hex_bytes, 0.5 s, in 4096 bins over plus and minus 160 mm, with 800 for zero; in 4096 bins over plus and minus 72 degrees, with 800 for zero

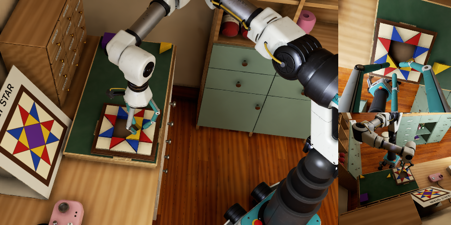R -34 1072 773, 0 100 0, 40 0 92, 32, tips 0 -23 199, 20 11 200, -20 11 199. Base. Camera 1165, 5 79 61, 100 -6 0

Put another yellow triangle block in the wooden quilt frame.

9AEE0F7F77F48079D0CF6800800800800800800800800800800800800
